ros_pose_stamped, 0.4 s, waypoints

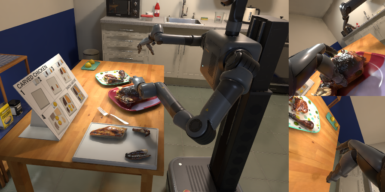R 405 -605 918, -18 -38 -91, 91 -42 0, 95, tips 17 -9 123, 29 103 125, 6 103 125, -18 102 121. L 467 -141 835, 13 -59 -80, -27 76 -60, 93, tips 17 8 123, 29 -101 125, 6 -102 125, -17 -101 121. Base. Camera 501 996 1411, -6 -88 -48, -100 4 5
right_pose: {position: {x: 0.4051, y: -0.6050, z: 0.9175}, orientation: {x: 0.823, y: 0.528, z: -0.180, w: 0.113}}
right_gripper: {position: 0.0948}
right_thumb: {thumb_x: 0.0169, thumb_y: -0.0087, thumb_z: 0.1229}
right_index: {index_x: 0.0287, index_y: 0.1026, index_z: 0.1246}
right_middle: {middle_x: 0.0056, middle_y: 0.1026, middle_z: 0.1247}
right_ring: {ring_x: -0.0176, ring_y: 0.1025, ring_z: 0.1207}
left_pose: {position: {x: 0.4667, y: -0.1414, z: 0.8353}, orientation: {x: -0.151, y: 0.937, z: -0.316, w: 0.019}}
left_gripper: {position: 0.0928}
left_thumb: {thumb_x: 0.0166, thumb_y: 0.0078, thumb_z: 0.1234}
left_index: {index_x: 0.0286, index_y: -0.1013, index_z: 0.1249}
left_middle: {middle_x: 0.0056, middle_y: -0.1017, middle_z: 0.1247}
left_ring: {ring_x: -0.0175, ring_y: -0.1013, ring_z: 0.1207}
base: {forward: 0.0000, left: 0.0000, turn_left: 0.000}

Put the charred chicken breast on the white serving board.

right_gripper: {position: 0.0953}
right_thumb: {thumb_x: 0.0168, thumb_y: -0.0087, thumb_z: 0.1229}
right_index: {index_x: 0.0289, index_y: 0.1026, index_z: 0.1247}
right_middle: {middle_x: 0.0056, middle_y: 0.1021, middle_z: 0.1247}
right_ring: {ring_x: -0.0179, ring_y: 0.1022, ring_z: 0.1206}
left_pose: {position: {x: 0.4680, y: -0.1437, z: 0.8248}, orientation: {x: -0.152, y: 0.935, z: -0.321, w: 0.022}}
left_gripper: {position: 0.0926}
left_thumb: {thumb_x: 0.0166, thumb_y: 0.0081, thumb_z: 0.1237}
left_index: {index_x: 0.0287, index_y: -0.1009, index_z: 0.1250}
left_middle: {middle_x: 0.0056, middle_y: -0.1019, middle_z: 0.1247}
left_ring: {ring_x: -0.0173, ring_y: -0.1009, ring_z: 0.1206}
